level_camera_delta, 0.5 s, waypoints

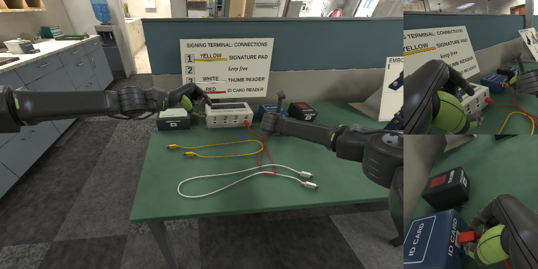R 357 413 606, 6 52 85, 98 12 -14, 2, tips 8 35 123, 16 59 126, 7 45 63, -10 43 56, -22 41 51. L 13 259 456, 73 68 11, -38 52 -76, 16, tips 15 -25 125, 15 -69 126, 6 -43 74, -10 -40 66, -21 -39 59. Base. Head 5 39. Camera 451, 0 63 78, 100 0 0

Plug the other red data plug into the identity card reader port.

R498500512500501508498t509527489i505471486m500500500r500500500l501500500 L500500501500500500500t500500500i500500500m500500499r500500500l500500500 B500500500 E500500
